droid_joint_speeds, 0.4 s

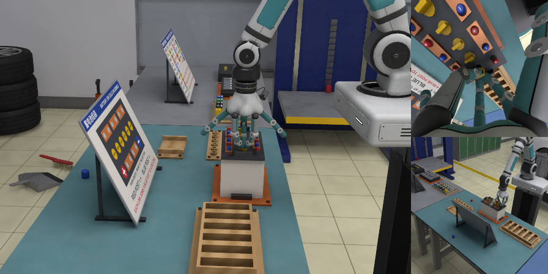R joints 7 18 135 0 27 -92, 424 -45 172, 0 0 -100, 8 100 0, 4, tips 0 -6 146, 113 -37 129, 7 10 145, -6 10 145, -113 -37 129. Torso joints 774. Base. Camera 587 1311 684, -4 -94 -34, -100 4 1

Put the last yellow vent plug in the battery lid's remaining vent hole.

[0.01, 0.00, 0.00, 0.00, 0.00, -0.01, 1.00, 0.000, 0.000, 0.000, 0.000, 0.000, 0.000, 0.000, 0.000, 0.000, 0.000, 0.000, 0.000, 0.000, 0.000, 0.000, 0.000, 0.000, 0.000, 0.000]
